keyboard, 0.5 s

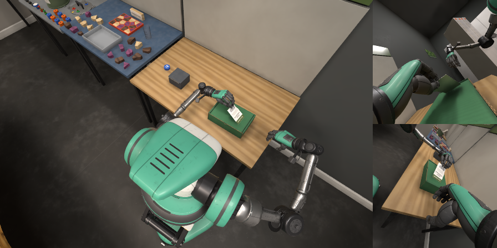R 435 972 403, -8 99 13, -60 -15 79, 52, tips 15 14 125, 21 80 125, 4 80 125, -13 81 121, -27 83 109. L 234 981 659, 69 48 -54, -38 88 28, 0, tips 15 -43 123, 21 -54 125, 4 -54 125, -13 -50 121, -28 -52 109. Base. Camera 1124, -3 88 48, 100 4 0

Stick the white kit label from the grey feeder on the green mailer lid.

L> a6 f13 w4
